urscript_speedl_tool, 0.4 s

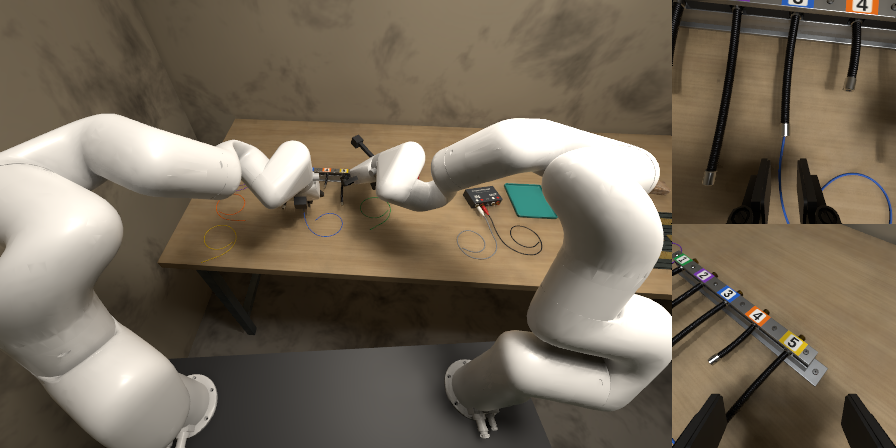R 65 599 677, -42 71 57, 81 0 59, 89. L -98 618 585, -2 92 39, 100 0 5, 22. Camera 680, 0 78 62, 100 0 0

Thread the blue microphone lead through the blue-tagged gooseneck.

speedl(in_tool([0.000, 0.000, 0.000, 0.00, 0.00, 0.00]), a=5) # right
rq_move(0) # right
speedl(in_tool([-0.043, 0.003, -0.018, -0.01, 0.33, 0.00]), a=5) # left
rq_move(192) # left
